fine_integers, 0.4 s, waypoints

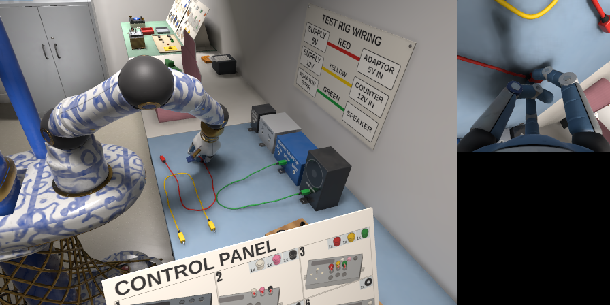R 429 80 14, -8 41 -91, -15 90 42, 15, tips 0 24 114, 11 0 142, -12 -1 141. Base. Camera 230 -736 669, 28 75 -60, 95 -32 4
42925,8041,1387,2515,-30180,-6572,1535,0,2423,11372,1109,-24,14158,-1165,-99,14146,0,0,0

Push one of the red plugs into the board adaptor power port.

42934,8042,3663,2514,-30181,-6565,1762,0,2389,11351,-1347,-167,12587,1195,-386,12634,22,5,3
